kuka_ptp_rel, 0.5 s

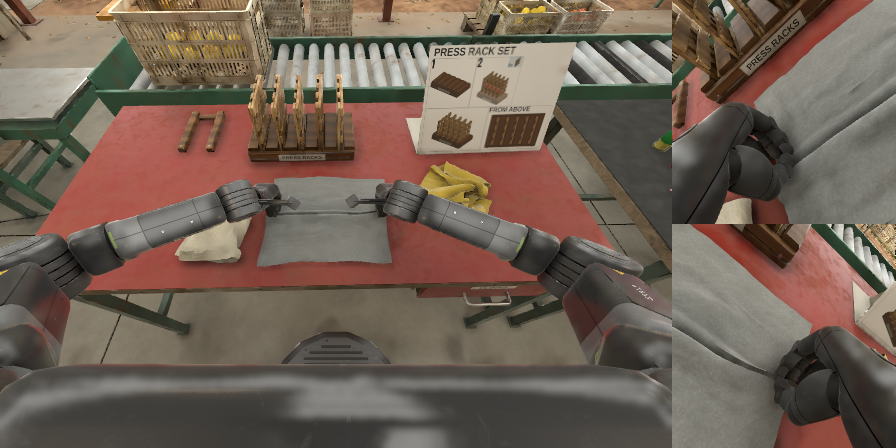R joints 46 35 -71 103 19 -74 69, 477 -124 813, 0 0 -100, 100 -3 0, 2, tips 17 47 117, 20 62 123, 4 66 123, -13 70 122, -28 72 109. L joints 49 44 -75 105 24 -64 67, 477 172 813, 0 -1 -100, -100 4 0, 0, tips 17 -49 116, 21 -61 123, 4 -67 123, -13 -70 122, -27 -72 109. Torso joints 338. Base. Head 0 57. Camera 67 1 1415, 53 0 -85, 0 -100 0

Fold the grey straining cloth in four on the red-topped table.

R: PTP_REL {A1 0.08, A2 -0.02, A3 0.15, A4 0.25, A5 -0.19, A6 -0.14, A7 0.01}
R: GRIP(7.9)
R: SET_thumb({thumb_x -1.0, thumb_y -5.9, thumb_z 3.8})
R: SET_index({index_x -0.4, index_y 1.4, index_z 1.5})
R: SET_middle({middle_x 0.1, middle_y -3.1, middle_z 1.7})
R: SET_ring({ring_x 0.0, ring_y -5.3, ring_z 0.0})
R: SET_little({little_x 0.0, little_y -5.7, little_z 0.0})
L: PTP_REL {A1 0.17, A2 0.05, A3 0.24, A4 0.10, A5 -0.01, A6 0.04, A7 -0.08}
L: GRIP(47.7)
L: SET_thumb({thumb_x -1.8, thumb_y 28.4, thumb_z 6.0})
L: SET_index({index_x 0.9, index_y -21.1, index_z 3.5})
L: SET_middle({middle_x -0.8, middle_y -10.8, middle_z 3.7})
L: SET_ring({ring_x 0.0, ring_y -7.1, ring_z -1.0})
L: SET_little({little_x 0.0, little_y -6.6, little_z 0.0})
